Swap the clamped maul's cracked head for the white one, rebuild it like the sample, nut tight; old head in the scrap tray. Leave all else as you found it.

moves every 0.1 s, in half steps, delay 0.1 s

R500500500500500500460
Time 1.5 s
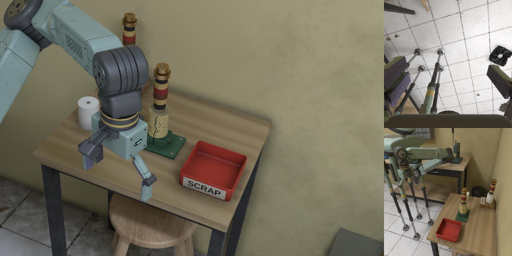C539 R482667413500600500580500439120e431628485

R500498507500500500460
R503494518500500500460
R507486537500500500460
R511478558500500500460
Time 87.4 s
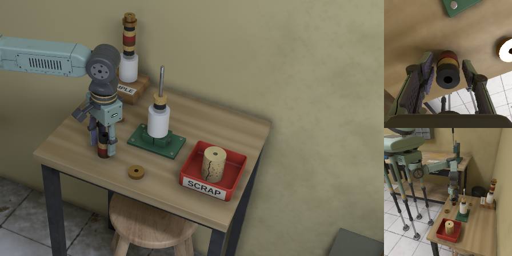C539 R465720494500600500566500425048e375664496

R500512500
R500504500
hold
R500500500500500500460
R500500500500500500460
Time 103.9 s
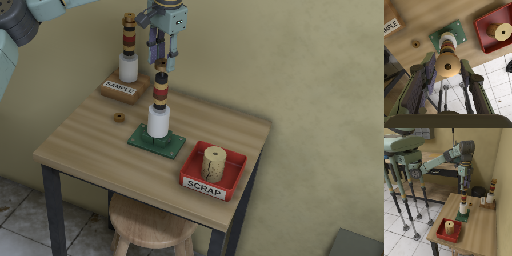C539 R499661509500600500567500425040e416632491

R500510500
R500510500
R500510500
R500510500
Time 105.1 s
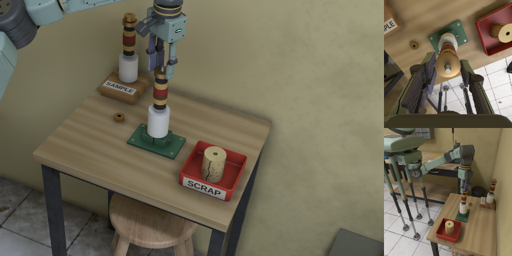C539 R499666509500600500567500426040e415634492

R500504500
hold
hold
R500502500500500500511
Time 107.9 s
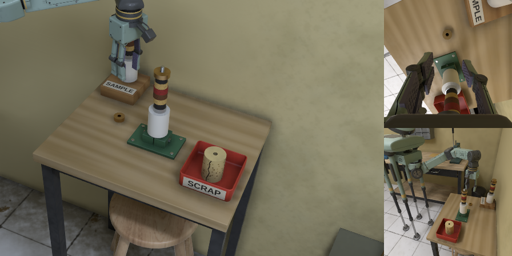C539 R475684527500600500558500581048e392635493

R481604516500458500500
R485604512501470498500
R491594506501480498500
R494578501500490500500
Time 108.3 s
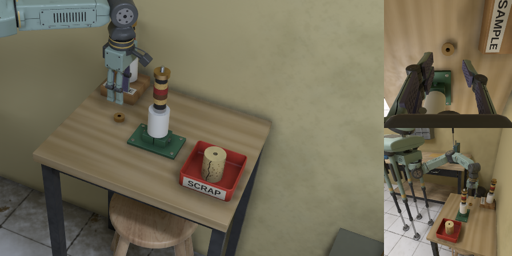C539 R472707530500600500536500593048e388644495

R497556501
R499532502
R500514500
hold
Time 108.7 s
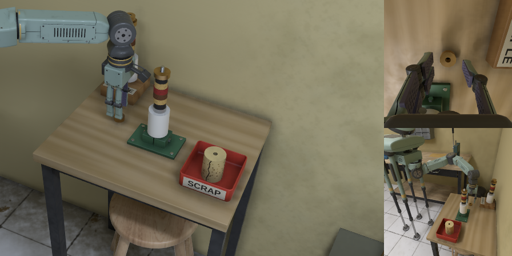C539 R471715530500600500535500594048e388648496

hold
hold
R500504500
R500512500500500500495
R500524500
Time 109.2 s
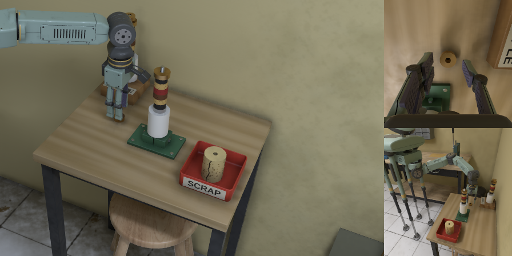C539 R471716530500600500535500594047e387648496

R500530500
R500526500
R500518500
hold
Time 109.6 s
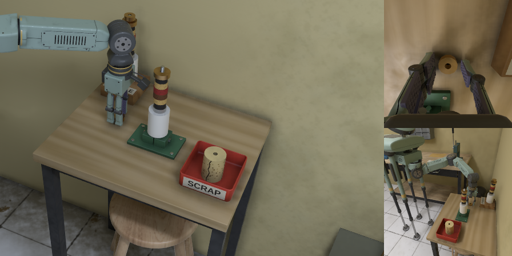C539 R471722530500600500535500594043e388651497

hold
R500500500500500500460
R500500500500500500460
R500500500500500500460
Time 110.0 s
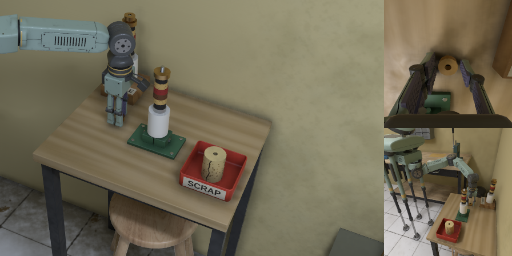C539 R471722530500600500535500594035e388651497

R500500500500500500465
hold
hold
hold
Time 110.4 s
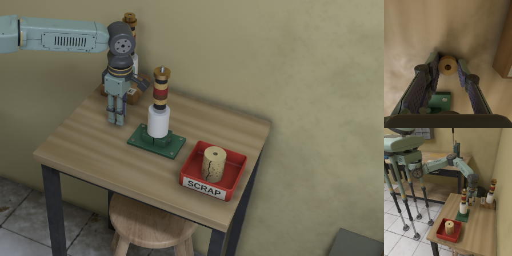C539 R471722530500600500535500594030e387651497

hold
hold
hold
R500490500
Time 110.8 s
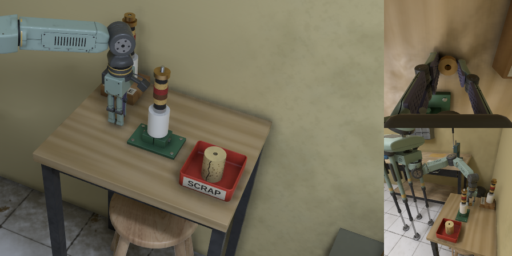C539 R471722530500600500535500594030e387651497

R500476500
R500454500500498500500
R501434498500496500500
R505414496500490500500
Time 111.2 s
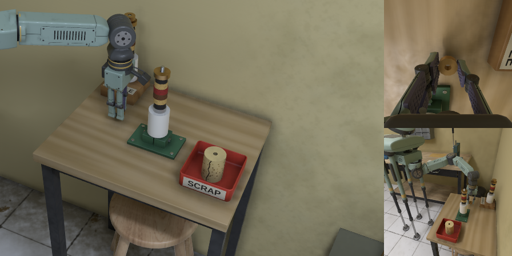C539 R471713530500600500534500594030e387647496

R509402494500482500500
R514398490500472500500
R517402487500464500500e520474494
R522400483500454500500e528474493
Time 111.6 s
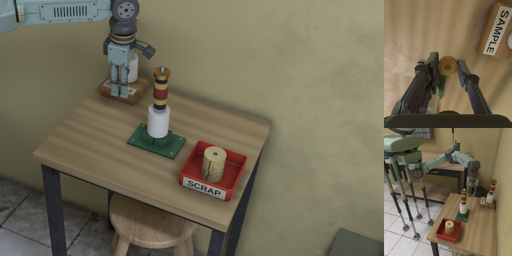C539 R474691528500600501515499599030e390638494

R526408481497444501500e534458486
R528418477500438500500e535464489
R531428477500436500500e533478492
R531440477500436500500e534476490
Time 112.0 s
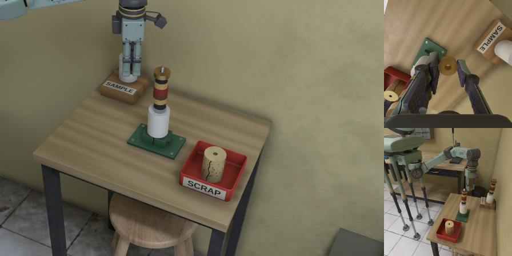C539 R480673523500600500470500595030e398631491

R531448477500436500500e533474488
R531450477500436500500e531486491
R531456477500436500500e531488491
R528462477500436500500
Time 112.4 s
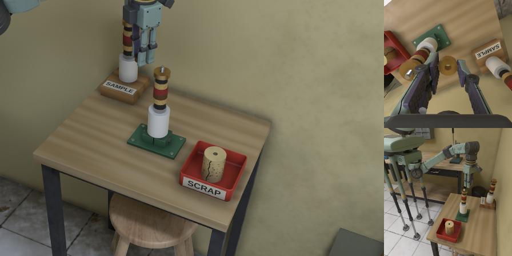C539 R487662518500600500429500571030e405627489

R529462476500436500500e533482488
R530464478500436500500e533494492
R531468477500436500500e532488489
R529478476500438500500
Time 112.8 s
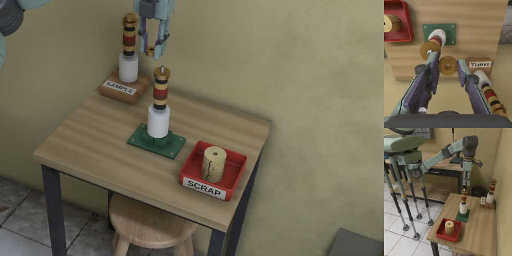C539 R493654513500600500404500529030e412623487

R528486477500438500500e525492490
R525504482500448500500e520510503
R520520487500460500500e509516508
R510526492500478500500
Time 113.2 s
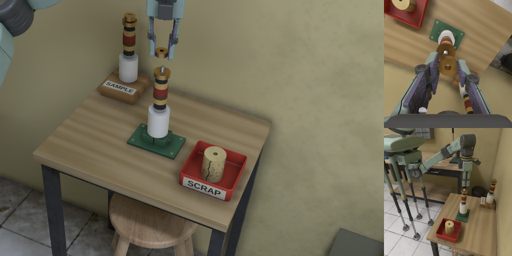C539 R499655509500600500400500490030e417624487

R502524497500492500500
R500514500
hold
hold
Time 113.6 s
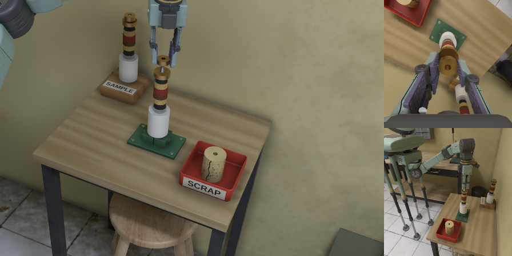C539 R499658509500600500401500487030e416625487

hold
R500504500
R500506500
R499510502
R499510502
R500510500
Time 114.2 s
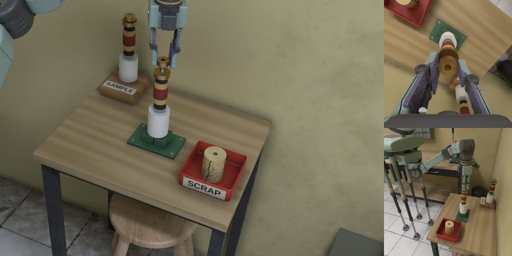C539 R499660509500600500401500487030e415625488

R501510498
R500510500
R500508500
hold
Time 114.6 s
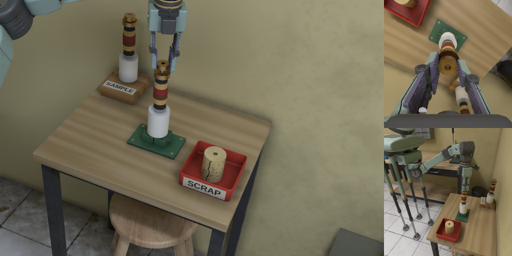C539 R499662509500600500401500487030e415626488

hold
R500500500500548500500
R500500500500598500500
R500500500500616500500
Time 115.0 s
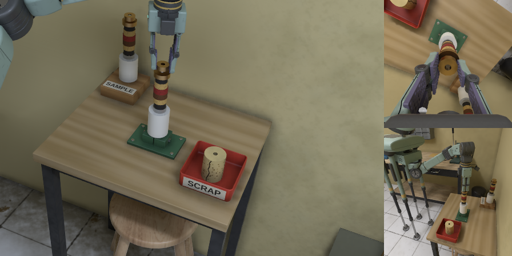C539 R499662509500600500401500512030e415628489

R500500500500616500500
R500500500500620500500
R500500500500618500500
R500500500500616500500
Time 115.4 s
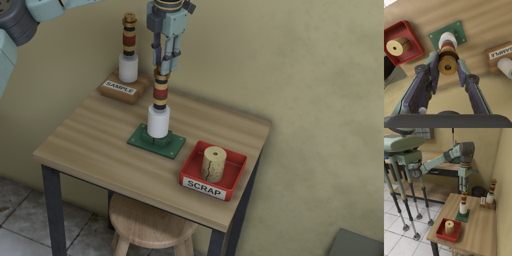C539 R499662509500600500447500585030e416633492

R500500500500618500500
R500500500500618500500
R500500500500618500500e500500500
R500500500500618500500
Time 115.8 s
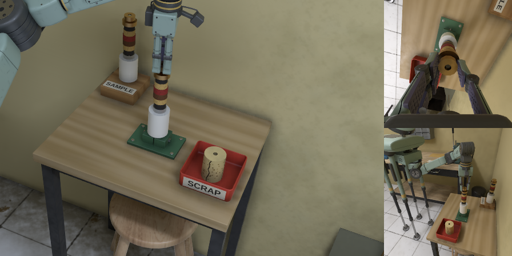C539 R499662509500600500531500595030e417636493

R500500500500620500500
R500500500500620500500e503498499
R500500500500618500500e498492496
R500500500502618501500
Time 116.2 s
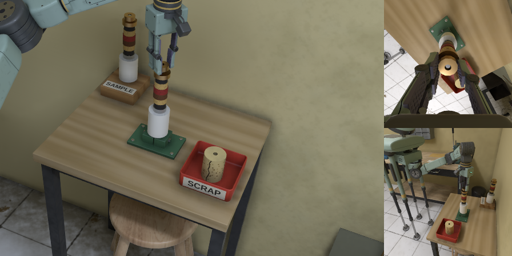C539 R499662509500600500594500534030e417636493

R500500500502616501500e500500500
R500500500500618500500e497494498
R500500500500616500500
R500500500502616501500
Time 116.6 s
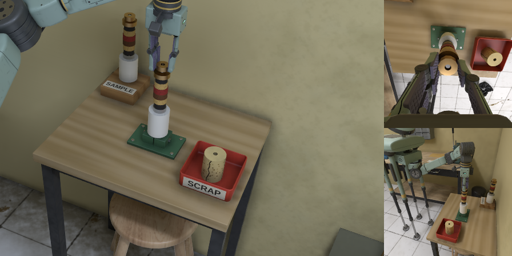C539 R499662509500600500586500449030e417636493

R500500500502612501500
R500500500500572500500
hold
R500500500502504501500
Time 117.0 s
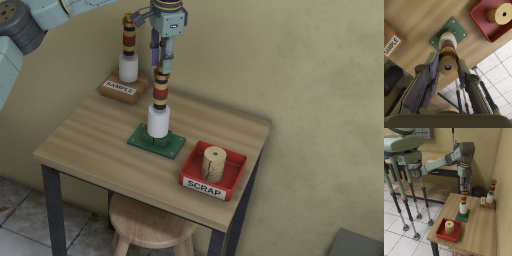C539 R499662509500600500538500408030e418639493

hold
R500502500500500500510
R500502500500500500508
R500500500500492500500
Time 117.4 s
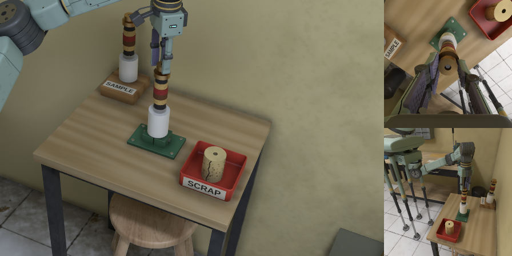C539 R499662509500600500538500407035e418639494

R500500500500450500500
R500500500500406500500
R500500500500386500500
R500498500500382500500
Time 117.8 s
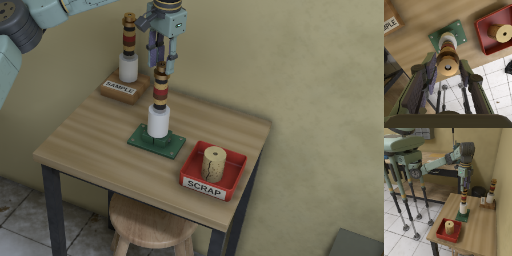C539 R499662509500600500583500444038e417636493

R500498500500382500500
R500500500500382500500
R499500502500382500500
R500500500500380500500
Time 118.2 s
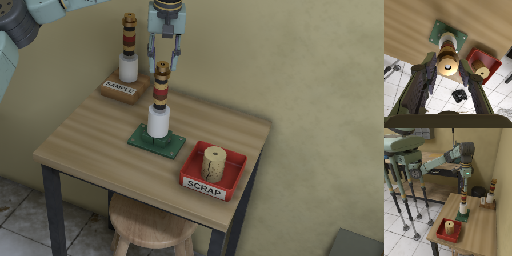C539 R499662509500600500596500529038e416632491

R500500500500384500500
R500500500500382500500e494472487
R500500500501382498500
R500498500501384498500e495492497
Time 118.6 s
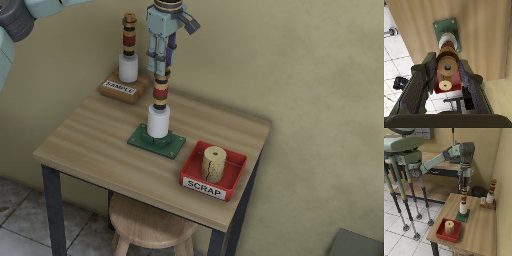C539 R499662509500600500539500592038e415626488

R500500500498382499500
R500502500498384499500e500500500
R498498499500382500500e500502500
R500500500500380500500e500500500
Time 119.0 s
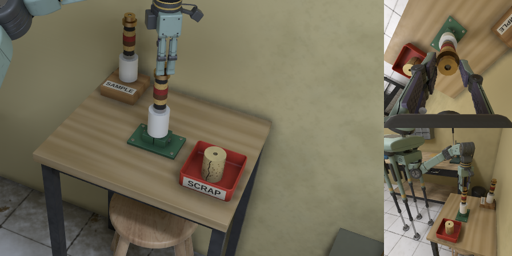C539 R499662509500600500453500588038e415627488

R500500500500382500500e502500501
R500500500500384500500
R500500500500384500500e500502500
R500500500500380500500
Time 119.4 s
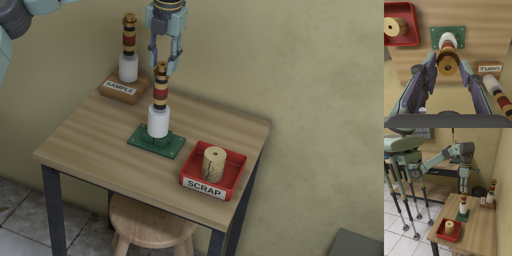C539 R499662509500600500402500518038e415626488

R500502500500382500500e501504503
R500498500500384500500e501504503
R500500500500384500500e500502500
R500500500500384500500e500500500
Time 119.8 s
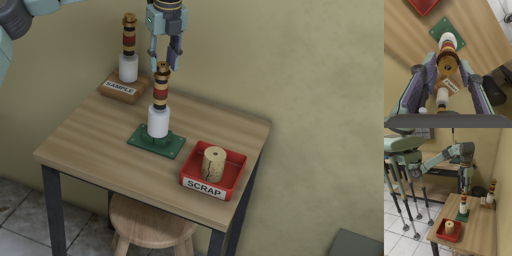C539 R499662509500600500424500435038e415626488

R500500500500384500500
R500500500500392500487
R500500500500430500500
R500500500500482500500
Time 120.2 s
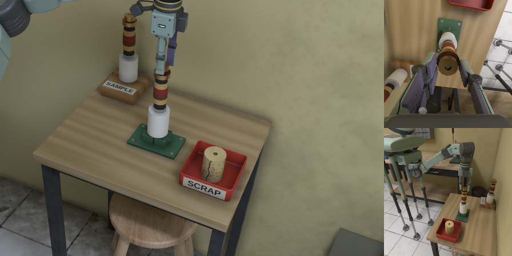C539 R499662509500600500486500401031e414623487

R500500500500546500500
R500500500500594500500
R500500500500614500500
R500500500500618500492e504532517
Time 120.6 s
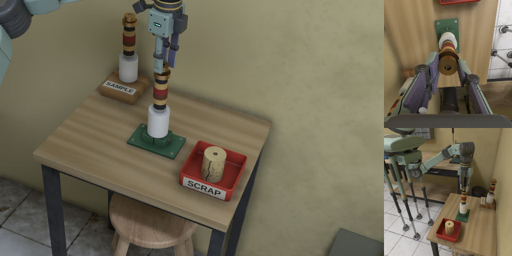C539 R499662509500600500436500423030e415627488

R500500500500620500500
R500500500500618500500
R500500500500618500500
R500500500500616500500
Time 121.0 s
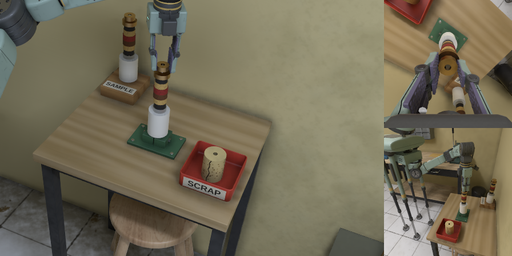C539 R499662509500600500400500502030e416632491

R500500500500618500500
R500500500500620500500
R500500500500616500500
R500500500500618500500e500502500
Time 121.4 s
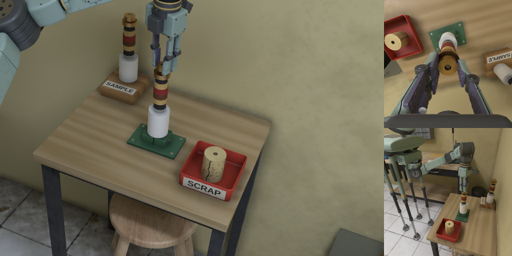C539 R499662509500600500439500579030e417636493

R500500500500618500500
R500500500502618501500
R500500500502618501500e499492497
R500500500500618500500
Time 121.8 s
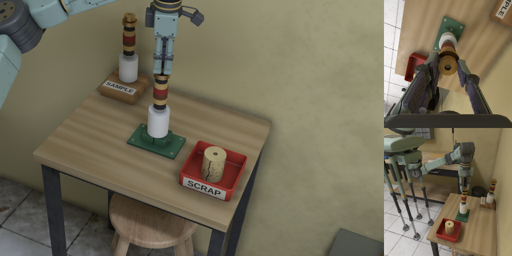C539 R499662509500600500523500597030e417636493

R500500500500618500500
R500500500502616501500e497494498
R500500500500618500500
R500500500500620500500
